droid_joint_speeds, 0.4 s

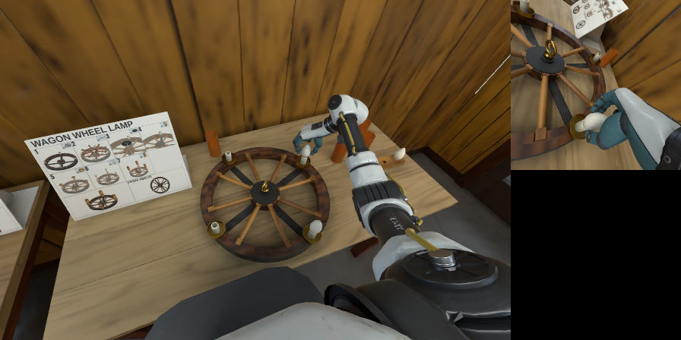R joints 34 34 68 63 -88 -64, 531 -407 912, 3 0 -100, 58 82 1, 34, tips 15 22 125, 24 71 125, 6 71 125, -10 40 66, -21 39 59. Torso joints 407. Base. Camera 67 -31 1503, 58 -21 -78, -34 -94 0

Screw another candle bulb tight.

[-0.59, -0.01, 0.81, -0.74, 0.69, 1.85, 0.71, -0.001, -0.008, -0.001, 0.000, -0.004, 0.000, 0.000, -0.014, 0.000, 0.000, 0.000, 0.000, 0.000, 0.000, 0.000, 0.000, 0.000, 0.000, 0.000]
